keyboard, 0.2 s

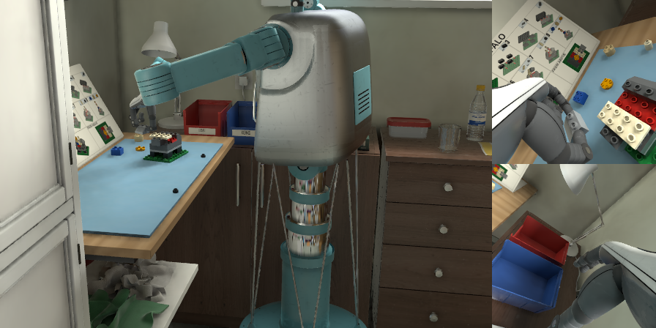R 134 273 2336, 0 100 0, -90 0 43, 96, tips 15 -12 123, 21 106 124, 4 106 125. L -316 452 1808, 0 100 0, 80 0 -59, 15, tips 17 -25 106, 18 -68 108, 7 -44 64. Base. Camera 557, 0 29 96, 100 0 0

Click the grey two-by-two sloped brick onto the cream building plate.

L> d24 f2 s1 q8 x15
